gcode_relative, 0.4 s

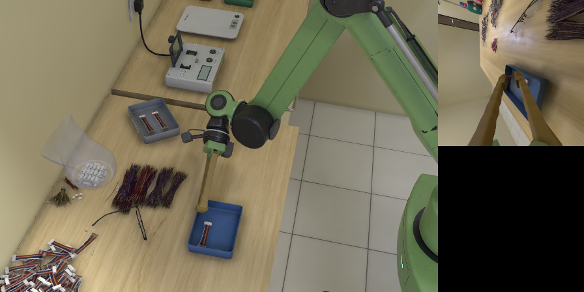R 642 19 65, -1 86 -51, 32 -48 -82, 16. Camera 427 957 1189, 14 -71 -69, -97 -22 3

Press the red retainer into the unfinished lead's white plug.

G91 G1 X-2.5 Y0.2 Z0.5 A0.1 B14.6 C-8.3 S13.9
